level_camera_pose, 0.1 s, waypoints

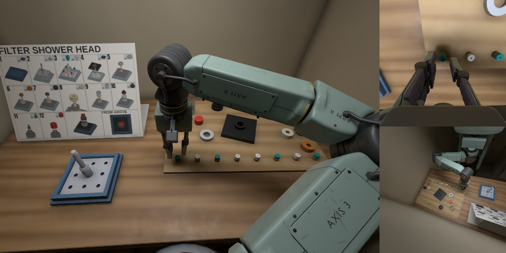R -37 402 331, 0 100 0, 100 0 -1, 26. Base. Head -3 43. Camera 464, 0 69 73, 100 0 0
R491600333500600500600500499026 B500500500 E500500

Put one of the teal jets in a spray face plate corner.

R491602333500600500600500499026 B499500500 E503497
